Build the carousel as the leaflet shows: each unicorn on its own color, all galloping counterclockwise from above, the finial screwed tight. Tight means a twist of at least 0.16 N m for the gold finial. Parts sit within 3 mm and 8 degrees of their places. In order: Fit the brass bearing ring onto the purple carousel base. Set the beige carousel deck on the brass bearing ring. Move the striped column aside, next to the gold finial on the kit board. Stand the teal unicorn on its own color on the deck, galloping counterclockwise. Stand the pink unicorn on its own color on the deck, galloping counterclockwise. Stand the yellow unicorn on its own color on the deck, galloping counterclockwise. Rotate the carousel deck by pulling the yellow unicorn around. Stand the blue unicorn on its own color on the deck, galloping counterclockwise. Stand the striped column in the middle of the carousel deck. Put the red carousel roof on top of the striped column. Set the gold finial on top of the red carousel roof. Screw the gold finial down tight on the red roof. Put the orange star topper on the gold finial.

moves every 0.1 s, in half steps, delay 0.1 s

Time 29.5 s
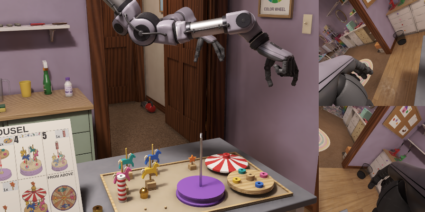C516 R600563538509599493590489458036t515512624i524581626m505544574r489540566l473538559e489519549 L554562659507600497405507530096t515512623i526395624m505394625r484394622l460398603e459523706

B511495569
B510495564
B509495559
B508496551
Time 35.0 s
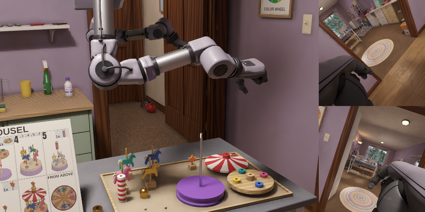C516 R575567544532582548585453523036t515511624i524581626m505544574r489540566l473538559e460547512 L535574690507600500400507494096t515512623i526395624m505394625r484394622l460398603e426535699

R435524461490512546500
R442520462489516540500
R447514464489516535500
R457508467489516529500
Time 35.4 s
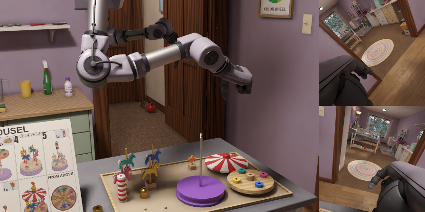C516 R560572535508592539597484516036t515511624i524581626m505544574r489540566l473538559e453543505 L535574690507600500400507494096t515512623i526395624m505394625r484394622l460398603e426535699

R465504470491516524500
R472504477493514518500
R479502483495510513500
R487500490497506508500
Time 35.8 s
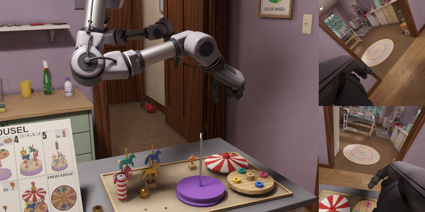C516 R553574529497594534600501505036t515511624i524581626m505544574r489540566l473538559e450541500 L535574690507600500400507494096t515512623i526395624m505394625r484394622l460398603e426535699

R493500494497502503500
hold
hold
R498498501
R487488501
